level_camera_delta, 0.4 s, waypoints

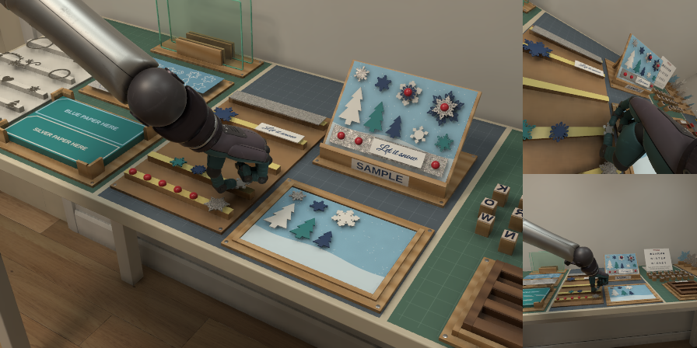R -40 629 850, 5 100 3, 89 -5 46, 7, tips 18 31 106, 18 61 108, 6 43 69, -10 40 61, -21 40 55. Base. Camera 644, -1 58 81, 100 2 0

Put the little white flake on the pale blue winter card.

R539467466500500500496t500502499i501496498m500501498r500501499l500501499 B500500500
